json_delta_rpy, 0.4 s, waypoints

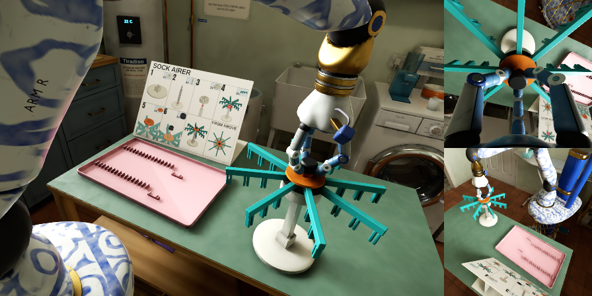R 534 -155 243, 0 0 -100, -23 97 0, 27, tips 0 -22 146, 18 10 146, -20 11 146. Camera 128 -316 514, 61 60 -53, 73 -68 8

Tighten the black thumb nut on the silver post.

{"arm": {"position": {"x": 0.1, "y": 0.5, "z": -4.5}, "rotation": {"roll": 0.0, "pitch": -0.1, "yaw": -42.9}, "grip": 0.08, "thumb": {"thumb_x": 0.0, "thumb_y": 24.2, "thumb_z": -12.5}, "index": {"index_x": -27.7, "index_y": -15.7, "index_z": -18.9}, "middle": {"middle_x": 27.1, "middle_y": -16.5, "middle_z": -17.9}}}
